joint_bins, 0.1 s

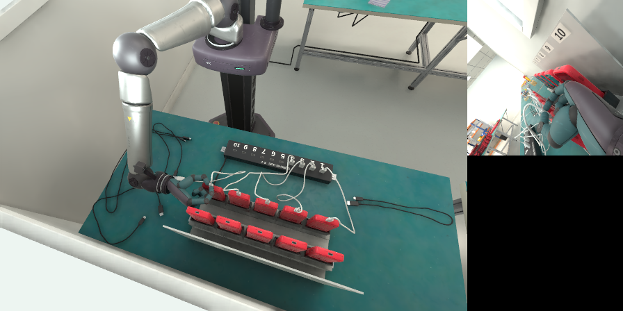R joints 18 81 12 61 -109 -90 130, 582 127 158, -60 80 1, 80 60 0, 0, tips 19 37 105, 18 56 110, 7 45 63, -10 43 56, -22 41 51. Torso joints 743. Base. Camera 755 275 754, -42 -18 -89, -29 96 -6

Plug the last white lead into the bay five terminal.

128 128 128 128 128 128 128 0 128 128 128 128 128 128 128 128 128 128 128 128 128 128 128 128 128 128 128
